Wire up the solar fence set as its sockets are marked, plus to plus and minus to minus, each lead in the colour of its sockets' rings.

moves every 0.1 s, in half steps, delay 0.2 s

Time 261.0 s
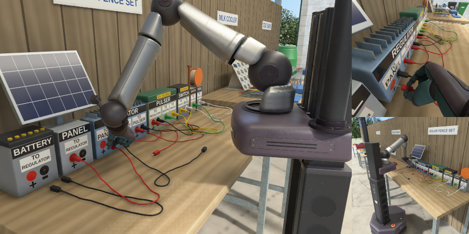C516 R448591481451582530552500585003t515534624i516558625m507545562r490542556l478542551e500476467

R487496510
R487498510
R491500507
R492500506
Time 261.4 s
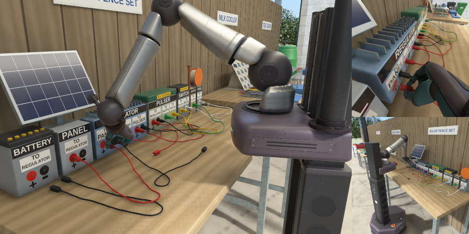C516 R446590482453583529553500585003t515534624i516558625m507545562r490542556l478542551e500477468

R495498504
hold
hold
Rt502511497i501490497r499501500
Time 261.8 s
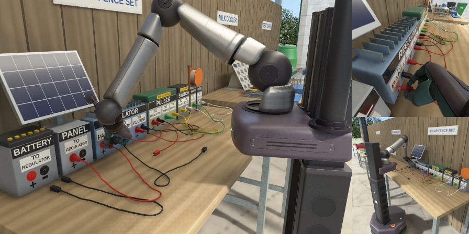C516 R444591482453584529553500585003t515534624i516558625m507545562r490542556l478542551e499477468

Rt503513496i502488496
Rt503515495i503486495
R498500504t504522491i504479491m500500501
R494500505t504526489i505474488
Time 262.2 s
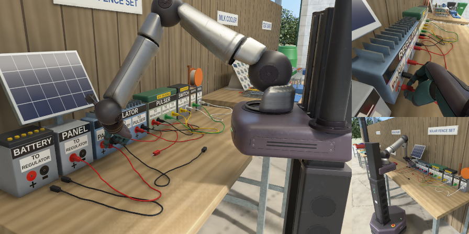C516 R444590482453584529553500585002t515535624i516559625m507545562r490543556l478542551e500477468

R489500506i504473487
R485498507
R482498509
R477498510t506525489
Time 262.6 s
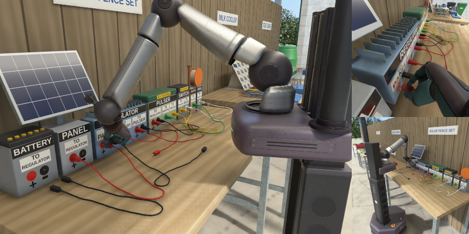C516 R444591483453584529553500585001t514536624i516559625m507545563r490543556l478542551e499478468

R480498511
R477498510
R477498510
Rt506524489m500500499
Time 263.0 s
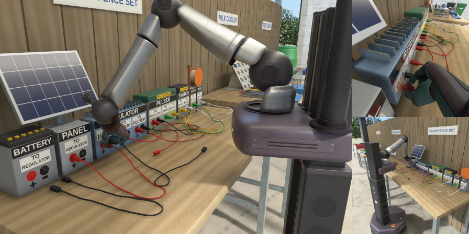C516 R442590483454584529553500585000t513537623i516559625m507545563r490543556l478542551e499479468

hold
hold
R495500504t504519493i504479492
R497500502t501506498i501493498
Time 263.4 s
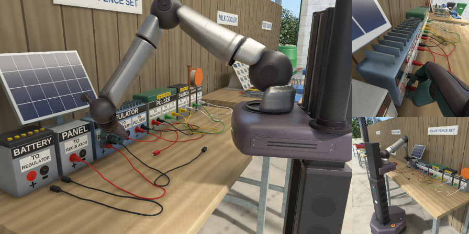C516 R440590484454584529553500585000t513537623i516559625m507545562r490543556l478542551e499479469

R500498503t500499500i500501500
R501500502t500497500i498503499
R518500494501496502500t501495500i500504499e504496505
R538502483502494503500i500503500
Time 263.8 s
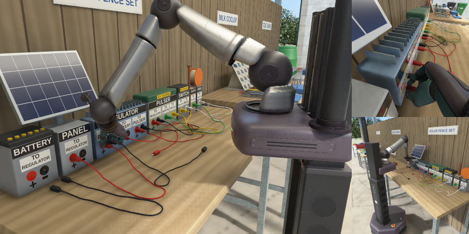C516 R440590485453584529553500585003t512536623i516562626m507545562r490543556l478542551e499479469

R551502475504494505500t501497500m500500502r500499502l500499501
R550502473502494506500t501497501m500498507
R536502481t502497501m500498508r500498506l501498505
Rm499500504r500499504l501499504
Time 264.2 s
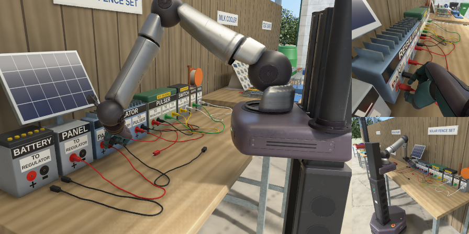C516 R444591482451583529551500586009t513531623i515565625m507545563r490542557l478541551e499477469

Rm499500502
Rm500499503r500500502l500500502
hold
Rm500500502r500500502l500500502
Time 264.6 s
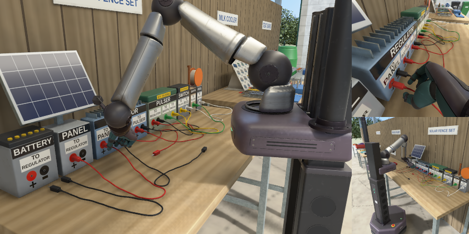C516 R449591480450582528549500587011t515529624i515565626m506543570r490541562l479540556e500476468

Rt500504500i500495500m500501502r500500503l501500503
R498500501
Ri500494500
R498500501t500503500i500494500
Rt500503501i501494500
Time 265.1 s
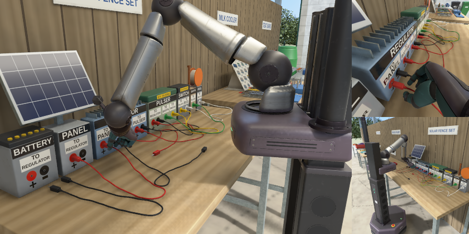C516 R449591480450582528549500587006t515531624i515562626m507543573r490541566l479539560e500476468

R500498503t500503501i501494500
Rt500504500i501494499
R498498501t500506500i500499500
R494498502t500506500
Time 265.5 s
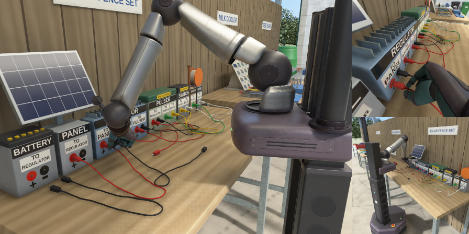C516 R448591480450582528549500587000t515535625i516555626m507543574r490541566l479539560e500476468

R489498506t501511496i502488496r500500499l500500499
R485498510t503521491i505475490m500500497r500500497l500500497
R480498511t505529486i507467484
R476498511m500500497r500500497l501500497
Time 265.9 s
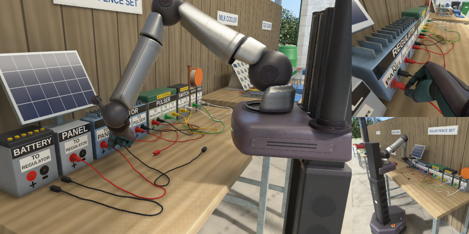C516 R447591480450582528549500587000t514539625i516555626m507543574r490541566l479539560e500477468

R470498514t505526488i506471486m500500497r500500497
R467498513t504520492i504477490m500500497l501501498
Rt504515495i503482493m500500497r500500497l500500498
Rt503508498i502488496m500501498r500501498l500501498
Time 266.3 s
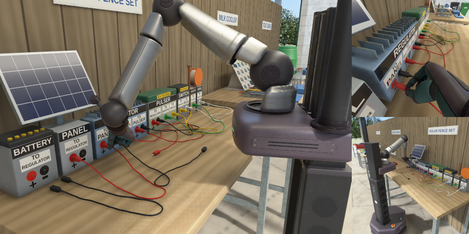C516 R447591481451582528550500587000t512539624i516553626m507543570r490541562l479539556e500477468

Rt502506498i500489496m500501500r500501500l500501500
hold
Rm500500502r500500502l500499502
Rl500499501
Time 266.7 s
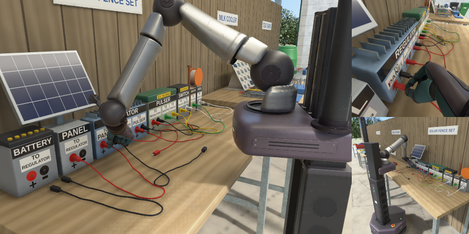C516 R446590481451582529550500586000t514540624i517554626m507544567r490541559l479540554e500477468

R485504507t502502499i501494498m500499503r500500502l500500501
R494504502t502493500i500504499m500500504r500500502l501499502
R502502499t502487501i499511499m499500505r500500502l501499504
R508500497t501486501i499513499r500500502
R515496496i499512499r500500502
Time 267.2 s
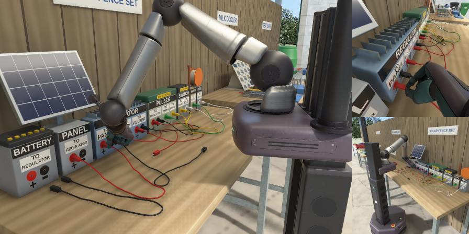C516 R446590481451582528550500587000t514539624i516556626m507543571r490541563l479540556e500477468

R521492494t500497500i500505500
R525482490i500501500r500499501
R533476487i500498501r500499501
R563466486
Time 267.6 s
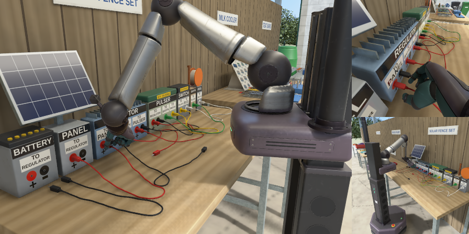C516 R447590480450582528549500587015t515526624i515569625m506544574r490541565l479539560e500476468

R591462486500502500500
R606466495500512500500
R601478502500522500500
R586492508502536499500
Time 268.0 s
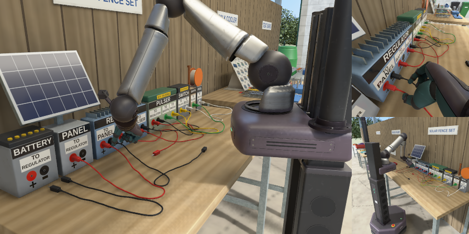C516 R456585478450582528549501587015t515526624i515568626m506544574r490540566l479539560e504469467

R576498509502544499500
R569500509500548500500
R567500511500548500500
R566500512500550500500
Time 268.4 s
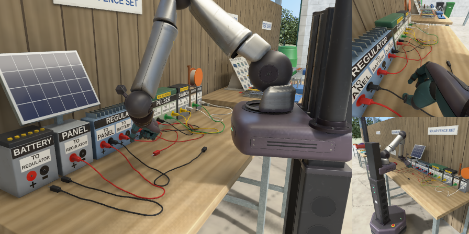C516 R470583479454581535561500579014t515526624i515568626m506544574r490540566l479539560e508465467

R566502512500550500500e502508522
R566502512500550500500
R566502512500550500500
R564500513500550500500
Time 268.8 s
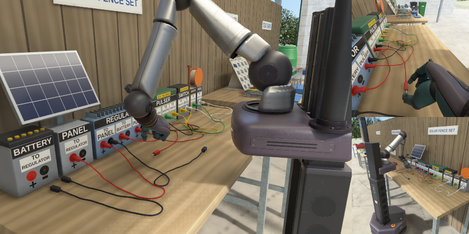C516 R483583481467581548583500556014t515526624i515568626m506544574r490540566l479539560e508466468

R564500513500550500500
R565500515500548500500
R565502515500548500500
R565502515499548498500
